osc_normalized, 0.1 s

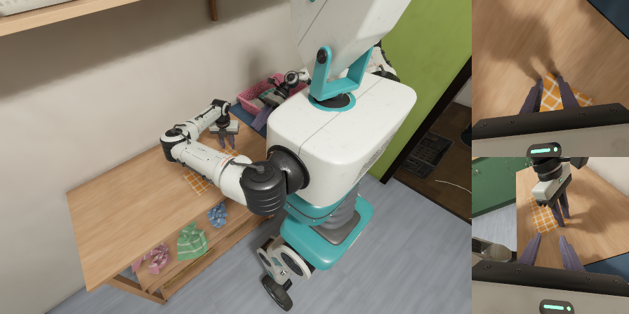R 436 -113 112, 10 78 -62, 87 -37 -33, 45. L 512 10 15, 8 -9 -99, -75 -66 0, 36. Base. Camera -118 419 773, 54 -38 -75, -66 -75 -9

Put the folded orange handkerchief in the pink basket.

[0.000, 0.000, 0.000, 0.000, 0.000, 0.000, 0.30, -0.001, -0.003, 0.000, -0.004, 0.004, 0.000, 0.64, 0.000, 0.000, 0.000]
